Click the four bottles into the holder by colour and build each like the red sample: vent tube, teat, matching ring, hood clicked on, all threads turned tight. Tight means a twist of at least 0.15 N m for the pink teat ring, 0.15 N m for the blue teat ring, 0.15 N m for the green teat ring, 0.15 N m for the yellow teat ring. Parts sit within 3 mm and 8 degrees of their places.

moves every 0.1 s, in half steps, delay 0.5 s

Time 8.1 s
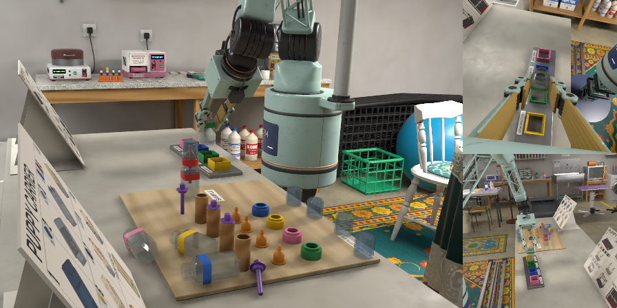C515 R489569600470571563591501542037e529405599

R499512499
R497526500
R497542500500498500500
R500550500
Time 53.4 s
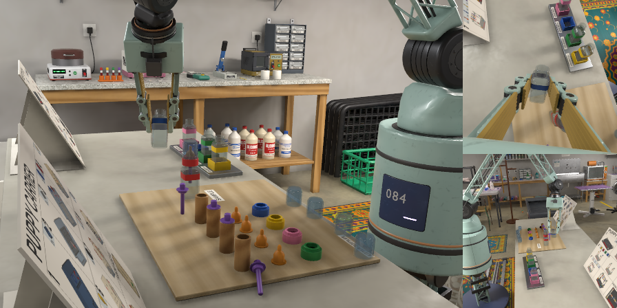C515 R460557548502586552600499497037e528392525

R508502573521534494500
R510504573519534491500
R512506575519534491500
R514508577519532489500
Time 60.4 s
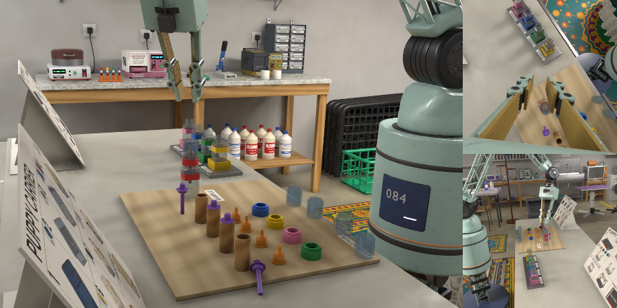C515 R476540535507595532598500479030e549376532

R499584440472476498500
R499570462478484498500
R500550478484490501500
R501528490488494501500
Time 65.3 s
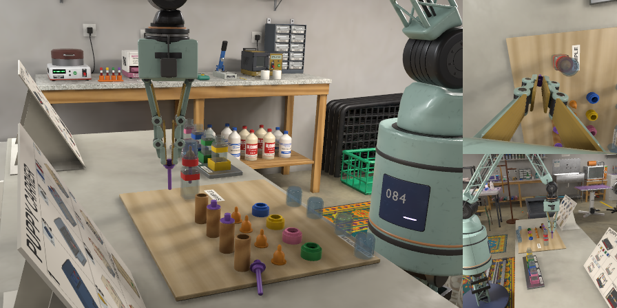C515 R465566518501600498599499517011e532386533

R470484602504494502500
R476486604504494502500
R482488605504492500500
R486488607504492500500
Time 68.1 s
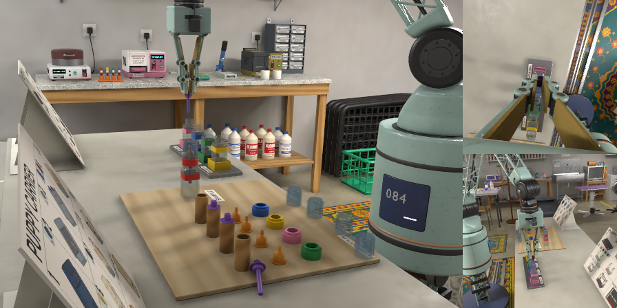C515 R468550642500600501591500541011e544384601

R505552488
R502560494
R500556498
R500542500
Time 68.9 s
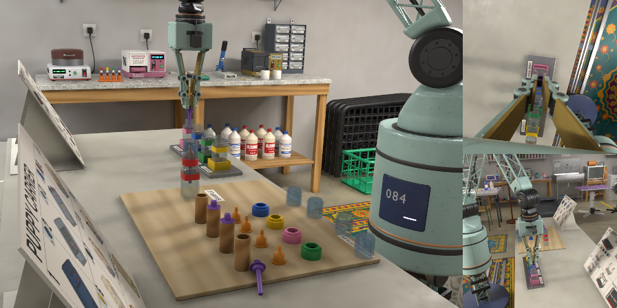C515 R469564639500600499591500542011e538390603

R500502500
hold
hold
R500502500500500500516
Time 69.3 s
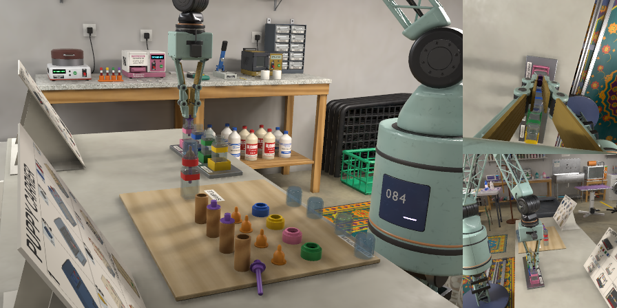C515 R469568639499600500591501541011e535392605

hold
hold
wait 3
R500490498500500500503
R502476496500498500500
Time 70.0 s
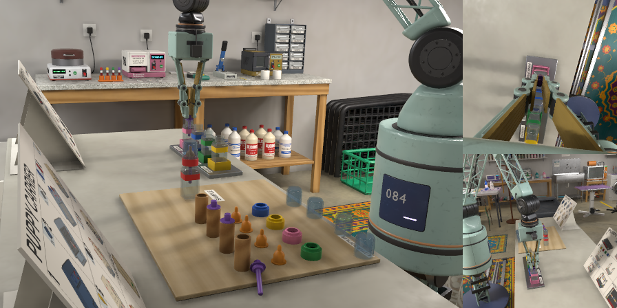C515 R470569639499600500591501541023e535392605

R510464475500494500500
R523460442500486500500
R533464412500480500500
R536470400500478498500
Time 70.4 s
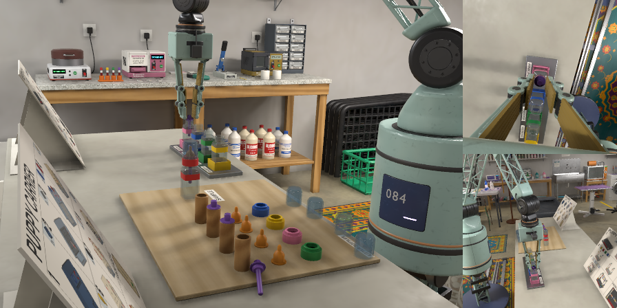C515 R470568639499600499591501541030e536392604

R534478396498476498500
R532482392498474498500
R530484392496472498500
R527488390496470498500
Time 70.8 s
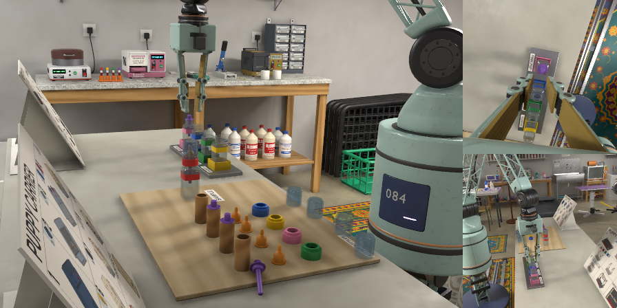C515 R475559625498600500586501551030e542384596

R526492392496470498500
R527494390496470498500
R523494389496468498500
R519496389496468498500
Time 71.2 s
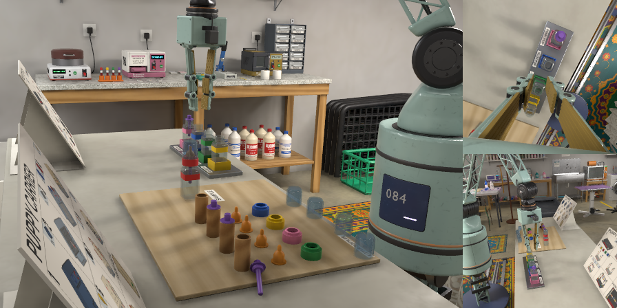C515 R481556605498600501576501565030e549377582

R519498387496468498500
R515498387496468498500
R515500387494468498500
R511502388494468498500
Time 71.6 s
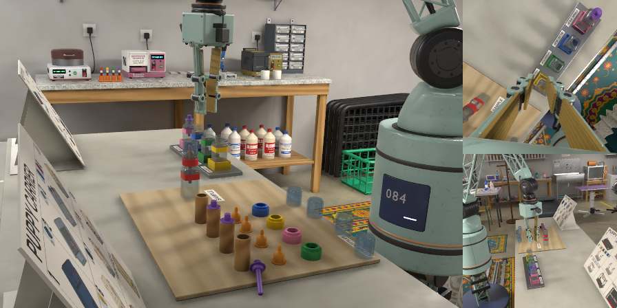C515 R486554582499600501559500581030e553372569

R509504388494466498500
R509504386494466498500
R505504386494468500500
R503506386496470500500
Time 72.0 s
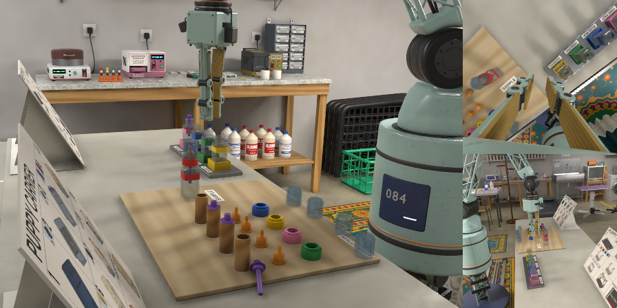C515 R490553558499600502538499592030e555371556

R501508386496470500500
R499510386494468498500
R497512387494470498500
R495514385494472500500
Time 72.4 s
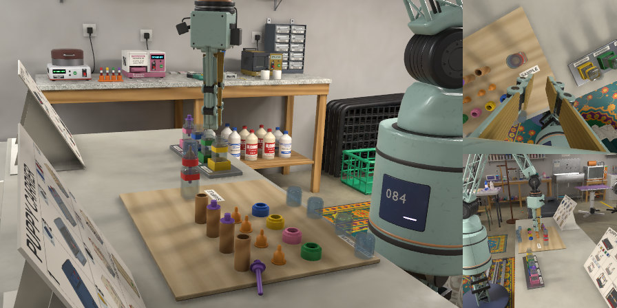C515 R492554531500600502512498599030e556371543

R493516385494472500500
R491518387494472500500
R488524391496474500500
R486526395496478500500
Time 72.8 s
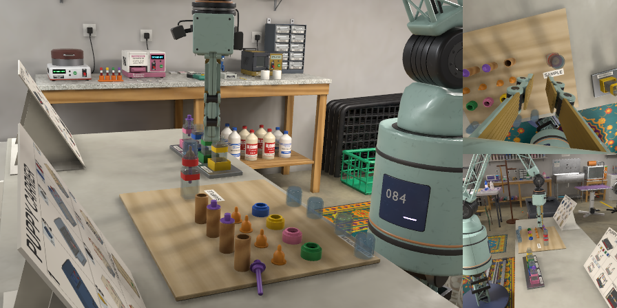C515 R492556507500600502489498599030e554374530

R489526411494482500500
R491522439494488500500
R493516463494492502500
R495508482
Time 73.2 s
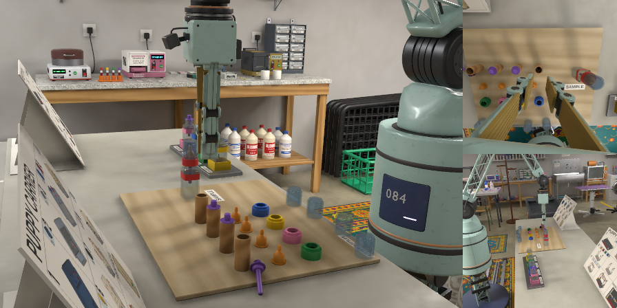C515 R490560486500600502472498596030e551379516

R497504492
R498502498498500500500
hold
hold
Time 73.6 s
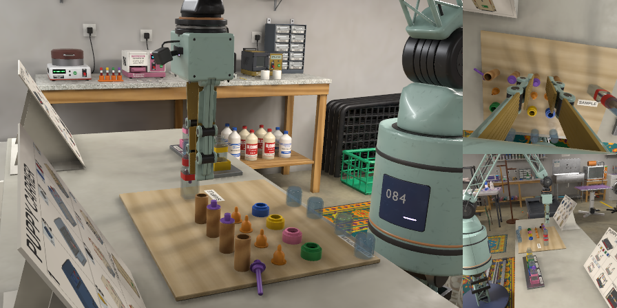C515 R488564472501600501462499593030e547384507

hold
R510510503
R521522508
R533538513
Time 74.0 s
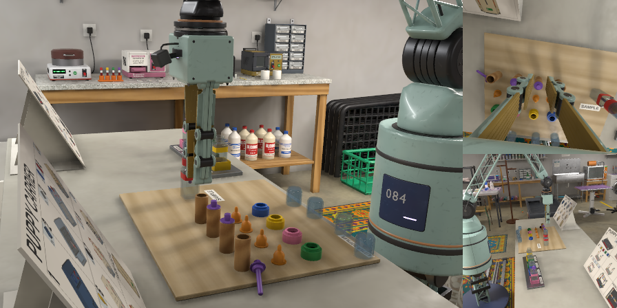C515 R488565471500600500462500592030e547384506

R537548517
R525546512
R510534505
R502522500
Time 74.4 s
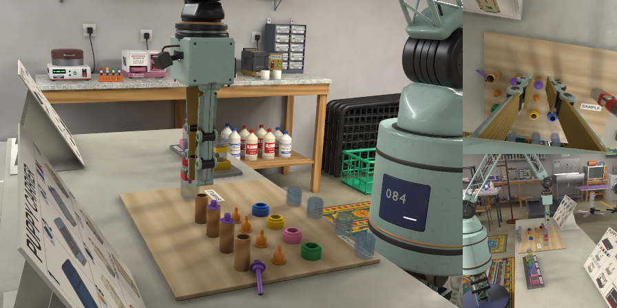C515 R491568472500600500462500592030e546385506

R498510498
R498502500
hold
R500500500500500500478
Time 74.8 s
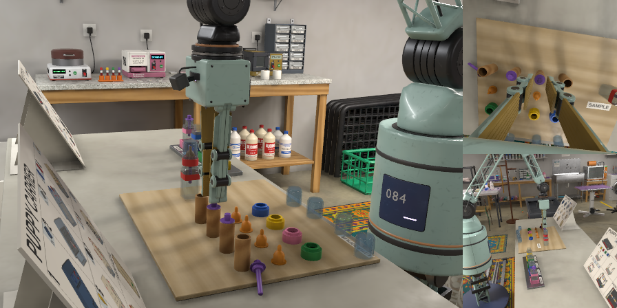C515 R495577474500600500462500592030e543388504

hold
hold
hold
hold
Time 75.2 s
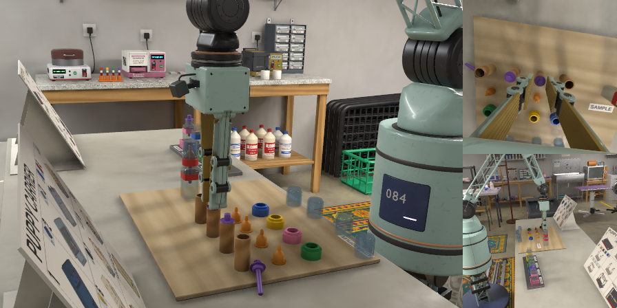C515 R495577474500600500462500592030e542389503

hold
R500500500500500500497
R500500500500500500497
R500500500500500500497
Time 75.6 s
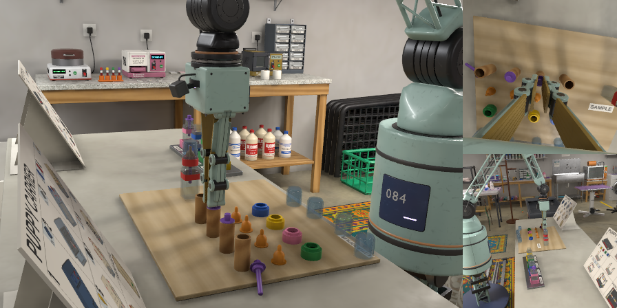C515 R495577474500600500462500592011e542389503

R500500500500500500497
R500500500500500500497
R500500500500500500497
R500500500500500500497
R500500500500500500497
R500500500500500500497
R500500500500500500497
R500498500500500500497
R500484500500500500497
R500468500500500500497
R502446500500500500497
R502434504500500500504
R506430523
R509438545
R510454573
R511466595
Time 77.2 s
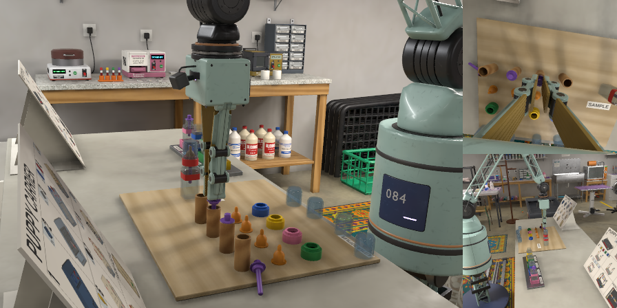C515 R495569474500600500462500592011e546385506

R510476605
R508480609
R506486609504498498500
R504490609
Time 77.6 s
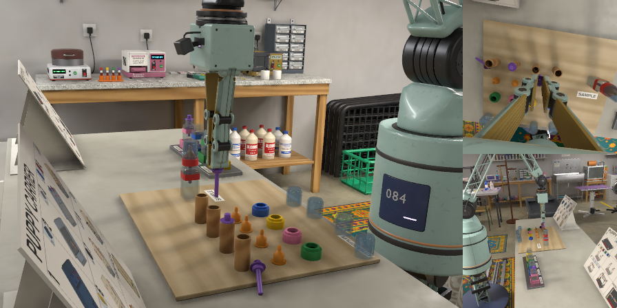C515 R497557486499600499462501592011e556376516

R500492608
R498494610
R494494610506498500500
R492496610
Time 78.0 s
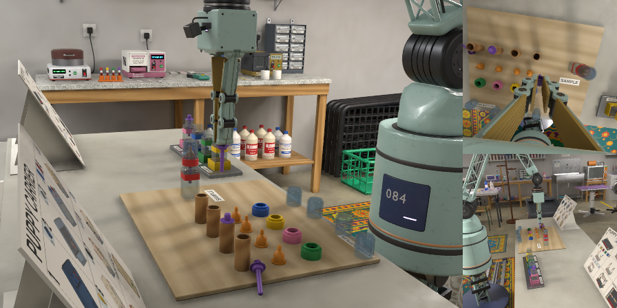C515 R498553506500600497461502592011e560370531

R490498610
R488498609
R486498607
R484500607
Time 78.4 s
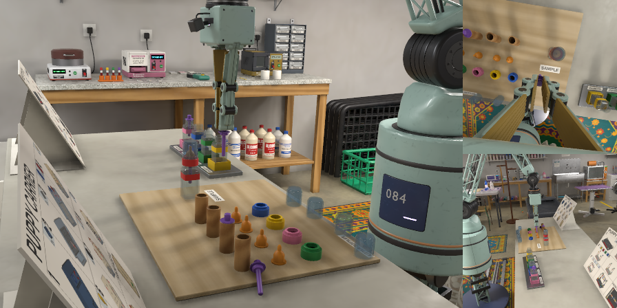C515 R498551532500600497460503592011e562368543

R480500609506498500500
R476500608
R474500608
R470502606
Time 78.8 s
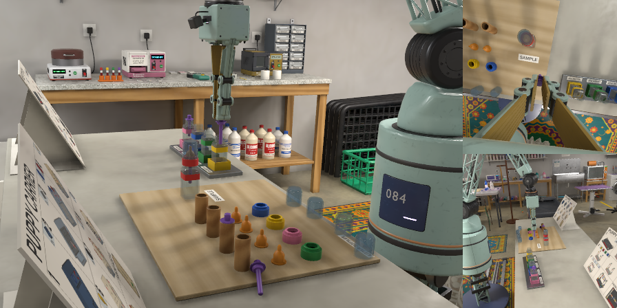C515 R496550552500600497460503592011e561368555

R468502606
R466502606506498500500
R464502606
R462500603
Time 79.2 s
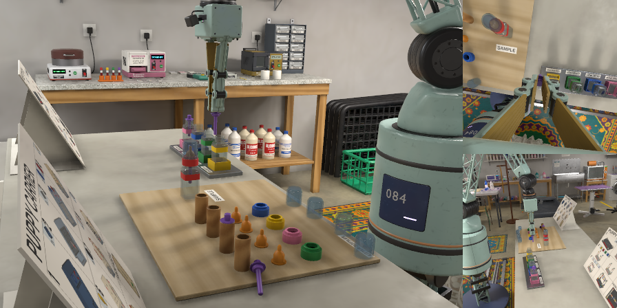C515 R490550578500600497459502591011e559369567

R460502599
R463500591
R471500568
R479500544
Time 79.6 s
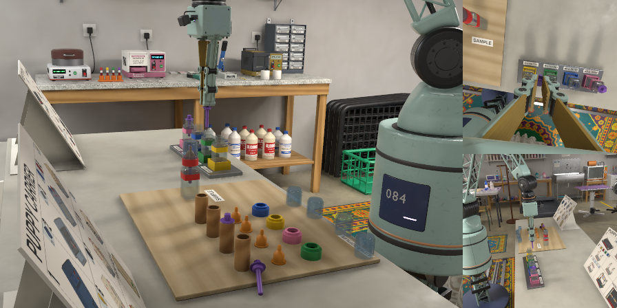C515 R483550600500600498458502591011e554373578

R488500523
R495502512504498500500
R498500504
hold
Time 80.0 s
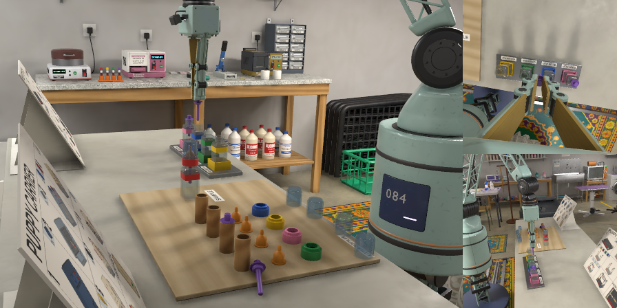C515 R477550616501600498458502591011e549377588

hold
hold
R508510505
R515522509
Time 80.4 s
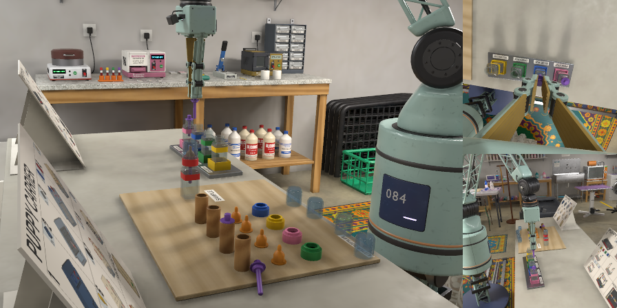C515 R475550619500600500457500591011e549378588

R515540509
R510552505
R504560502500500500500
R502556500
R500544500
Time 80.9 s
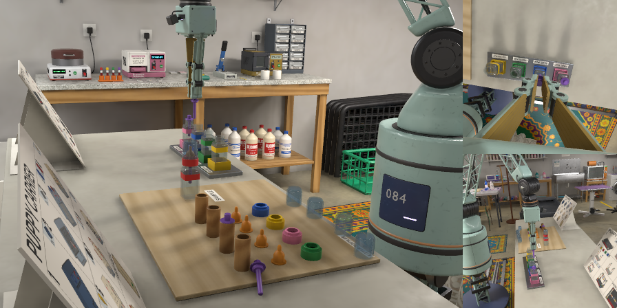C515 R476551619500600500457500591011e548379589

R500530500
R500516500
R500508500
hold
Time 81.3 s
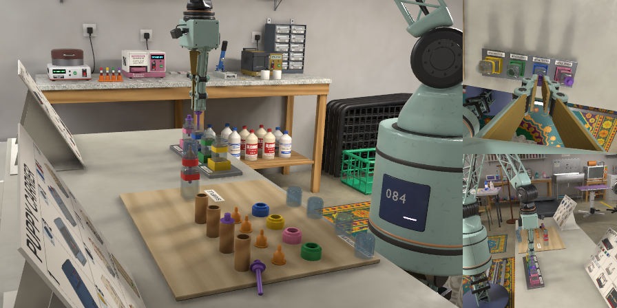C515 R478562621501600500458501591011e541384593

hold
R500502500500500500516
hold
hold
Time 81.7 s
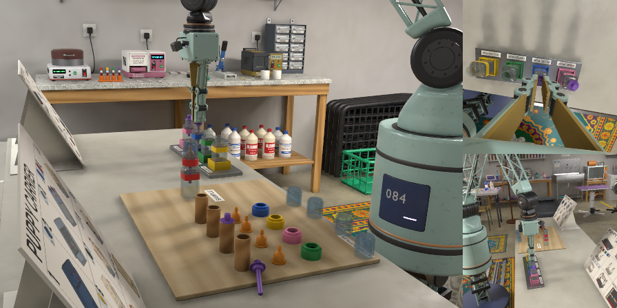C515 R478568621500600500458500591011e539386594

hold
R500496500500500500503
R500484498
R501470488
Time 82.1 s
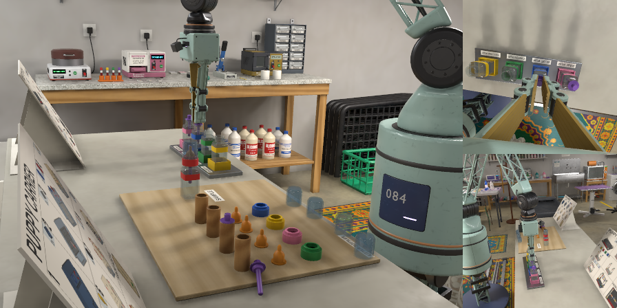C515 R478568621500600500458500591020e538386594

R503462456
R508460422
R512466401
R512474397
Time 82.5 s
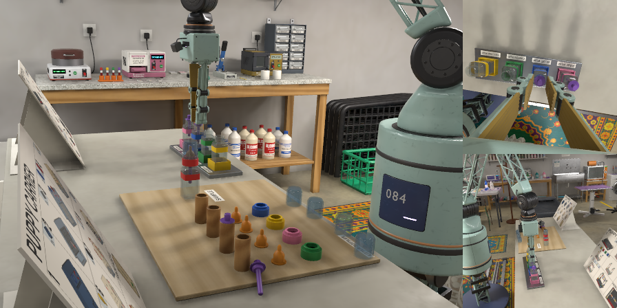C515 R478567620500600500458500591030e539385594

R510482394498502498500
R510486390
R510488390
R510490390496500500500
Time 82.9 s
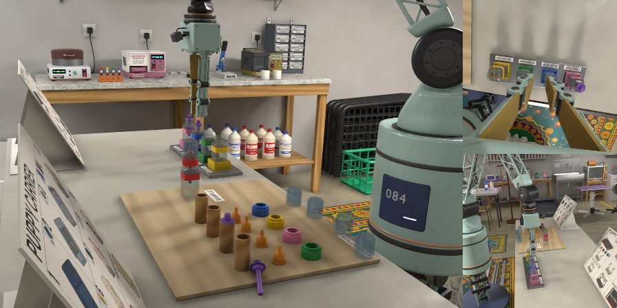C515 R480558603500600501458499591030e545379584

R510492390
R510494390
R510494390494502500500
R510498390
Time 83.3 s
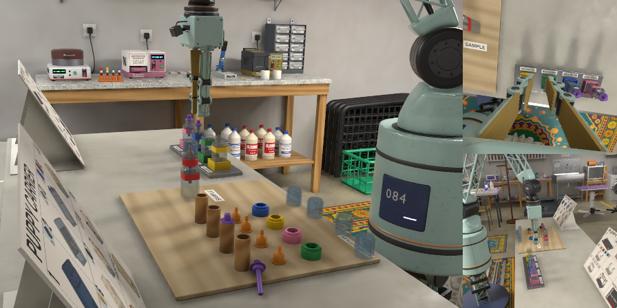C515 R482555580500600502459498591030e549375570

R510500390
R511500388
R511500388496502500500
R510502390
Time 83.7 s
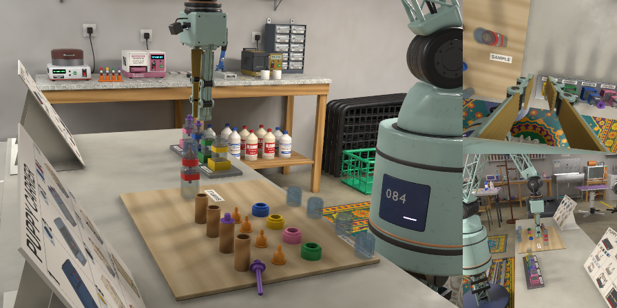C515 R484554560500600502459498591030e552373557

R510504390
R510504390
R510506390
R511508388
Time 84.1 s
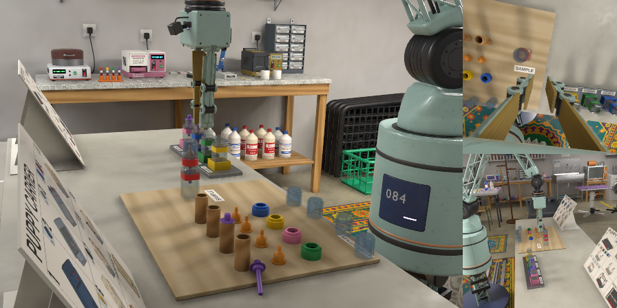C515 R487554533499600502460498592030e553372545

R510508390494502500500
R510510390
R510512390
R508516390
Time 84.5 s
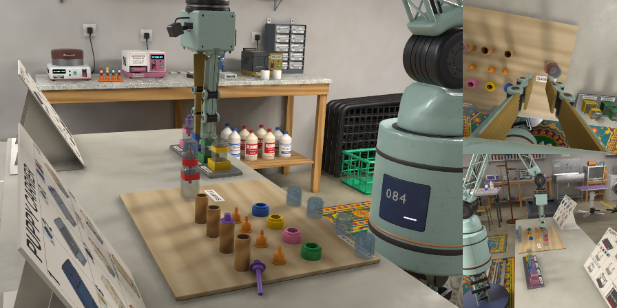C515 R489554510500600502460498592030e554373532

R510518390
R510520392
R510524396496502500500
R507528404
